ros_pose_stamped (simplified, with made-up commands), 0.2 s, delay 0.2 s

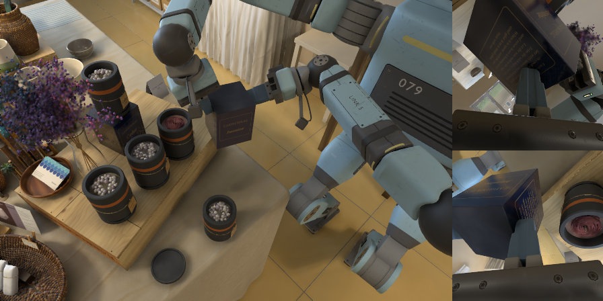R 529 -360 1049, -30 12 -95, 88 -36 -32, 0. L 417 -317 1039, 76 -54 -37, 57 25 78, 0. Camera 841 47 1515, -43 -46 -78, -75 67 2
right_pose: {position: {x: 0.5287, y: -0.3595, z: 1.0493}, orientation: {x: -0.819, y: -0.550, z: 0.092, w: 0.136}}
right_gripper: {position: 0.0000}
left_pose: {position: {x: 0.4173, y: -0.3171, z: 1.0386}, orientation: {x: 0.602, y: 0.570, z: 0.109, w: 0.549}}
left_gripper: {position: 0.0000}

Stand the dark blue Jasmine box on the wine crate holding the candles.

right_pose: {position: {x: 0.5003, y: -0.3959, z: 1.0775}, orientation: {x: -0.863, y: -0.475, z: 0.083, w: 0.151}}
left_pose: {position: {x: 0.4093, y: -0.3400, z: 1.0672}, orientation: {x: 0.647, y: 0.514, z: 0.058, w: 0.560}}
